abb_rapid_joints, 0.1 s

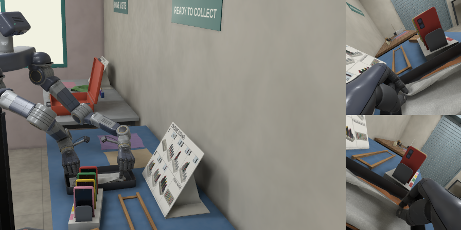R joints 12 74 -129 93 36 -105 162, 462 -170 38, 34 -22 -92, 48 -80 37, 0, tips 15 38 125, 16 53 126, 6 45 63, -10 43 56, -22 42 51. L joints -2 52 -37 31 88 -48 -67, 629 -82 35, 3 -40 -92, -47 80 -36, 0, tips 9 -42 122, 17 -51 123, 7 -45 63, -10 -43 56, -22 -42 51. Torso joints 606. Base. Camera 1176 -1644 820, -19 94 -28, 98 21 4
T_ROB_R: MoveAbsJ [12.0,74.0,-129.4,93.3,36.0,-105.2,161.9], vmax, fine, tool0;
T_ROB_R: g_MoveTo 0.0;
T_ROB_R: Set_thumb [14.7,38.1,125.0];
T_ROB_R: Set_index [16.4,52.9,125.9];
T_ROB_R: Set_middle [6.1,45.3,62.6];
T_ROB_R: Set_ring [-9.8,42.6,55.7];
T_ROB_R: Set_little [-22.0,42.0,50.9];
T_ROB_L: MoveAbsJ [-2.5,51.8,-37.0,30.8,88.1,-47.8,-67.2], vmax, fine, tool0;
T_ROB_L: g_MoveTo 0.0;
T_ROB_L: Set_thumb [9.1,-42.3,122.1];
T_ROB_L: Set_index [17.1,-51.0,123.1];
T_ROB_L: Set_middle [6.7,-44.9,63.0];
T_ROB_L: Set_ring [-9.8,-42.6,55.8];
T_ROB_L: Set_little [-22.0,-42.0,50.8];
Set_torso [606.1];
Set_base [0.0,0.0,0.0];

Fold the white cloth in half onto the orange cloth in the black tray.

T_ROB_R: MoveAbsJ [12.7,74.3,-129.9,93.2,35.4,-104.7,161.7], vmax, fine, tool0;
T_ROB_R: Set_thumb [16.2,52.3,120.3];
T_ROB_R: Set_index [18.6,38.4,120.5];
T_ROB_R: Set_middle [6.1,44.6,63.2];
T_ROB_R: Set_ring [-9.9,42.1,56.1];
T_ROB_R: Set_little [-21.6,41.8,51.2];
T_ROB_L: MoveAbsJ [-3.7,52.6,-35.9,28.7,89.4,-47.7,-68.9], vmax, fine, tool0;
T_ROB_L: Set_thumb [19.4,-70.4,107.6];
T_ROB_L: Set_index [22.7,-25.7,108.4];
T_ROB_L: Set_middle [6.7,-45.0,63.0];
T_ROB_L: Set_little [-21.7,-42.1,50.7];
